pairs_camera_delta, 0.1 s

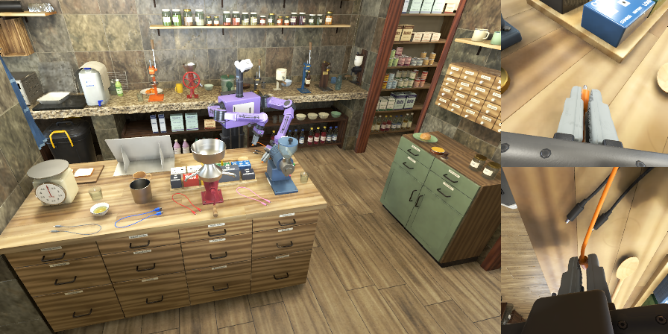R 30 -196 2277, -31 87 39, 39 49 -78, 11. L 100 -53 2168, -60 77 -22, -71 -38 59, 11. Base. Camera 1128, 1 -85 -53

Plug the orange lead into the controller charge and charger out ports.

R: position x=-47 y=-12 z=-10 rotation rx=+0.7 ry=+3.4 rz=+1.2 grip=-11 | L: position x=-25 y=-22 z=-10 rotation rx=+0.6 ry=+0.6 rz=+0.0 grip=-11 | base forward=+0 left=+0 turn_left=+0.0
